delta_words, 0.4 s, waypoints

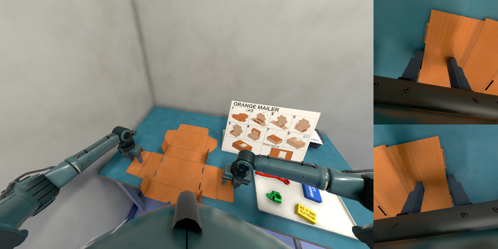R 207 615 257, -5 100 1, 96 6 -26, 45. L -282 615 388, 6 100 -2, 96 -6 -26, 45. Base. Head 0 42. Camera 629, 0 67 74, 100 0 0

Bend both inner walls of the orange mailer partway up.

R left 8 up 5 away 2 tipnear 1 tipright 3 close 1 L right 9 up 4 near 2 tipaway 1 tipleft 3 open 1 B500500500 E501500
